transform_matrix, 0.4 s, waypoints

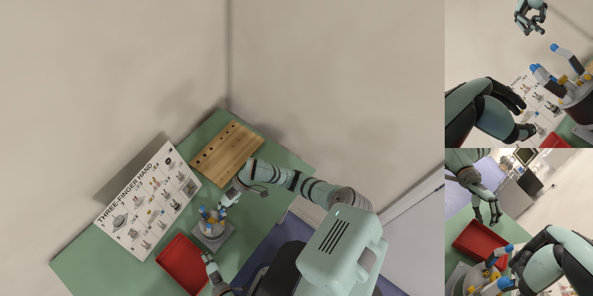R 404 -72 1048, 6 17 -98, 38 91 18, 0, tips 18 37 68, 15 40 105, 5 37 62. L 379 95 955, 62 -32 -72, -64 32 -70, 24, tips 13 -21 104, 18 -58 105, 4 -58 105. Base. Camera 196 250 2086, 30 -44 -85, -84 -54 -1
right matrix: -0.923 0.379 0.065 0.404 0.384 0.908 0.168 -0.072 0.005 0.180 -0.984 1.048; gripper: 0.000; thumb: 0.018 0.037 0.068; index: 0.015 0.040 0.105; middle: 0.005 0.037 0.062
left matrix: -0.447 -0.643 0.622 0.379 -0.894 0.317 -0.316 0.095 0.006 -0.697 -0.717 0.955; gripper: 0.024; thumb: 0.013 -0.021 0.104; index: 0.018 -0.058 0.105; middle: 0.004 -0.058 0.105
base: 0.000 0.000 0.000

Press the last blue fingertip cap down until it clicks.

right matrix: -0.919 0.388 0.067 0.413 0.393 0.905 0.159 -0.095 0.001 0.173 -0.985 1.016; index: 0.014 0.040 0.105; middle: 0.005 0.037 0.063
left matrix: -0.447 -0.643 0.622 0.379 -0.894 0.317 -0.315 0.094 0.005 -0.697 -0.717 0.955; index: 0.018 -0.058 0.106; middle: 0.004 -0.058 0.104
